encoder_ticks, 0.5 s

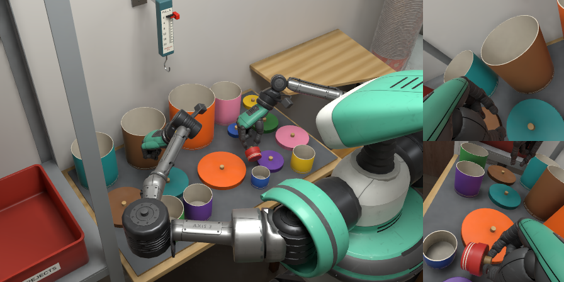R joints 61 42 -60 92 97 -71 -26, 465 -78 88, -26 8 -96, 33 94 -1, 2, tips 15 34 125, 16 59 125, 7 44 66, -10 41 59, -21 40 54. L joints 87 54 -86 109 51 -82 79, 539 217 144, 0 -1 -100, -93 -37 0, 11, tips 15 -28 124, 15 -65 126, 6 -43 74, -10 -40 66, -22 -39 59. Torso joints 314. Base. Camera -295 696 1111, 57 -46 -68, -61 -79 3
2740,2522,1368,3089,3147,1235,1747,2,15,34,125,16,59,125,7,44,66,-10,41,59,-21,40,54,3041,2666,1073,3283,2623,1117,2941,11,15,-28,124,15,-65,126,6,-43,74,-10,-40,66,-22,-39,59,314,0,0,2048

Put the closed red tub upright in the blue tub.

2761,2595,1339,3277,3031,1303,1842,0,15,40,123,17,53,123,6,44,66,-10,41,59,-21,41,54,3043,2667,1073,3284,2624,1116,2941,11,15,-28,124,15,-65,126,7,-43,74,-10,-40,65,-21,-39,59,313,0,0,2048
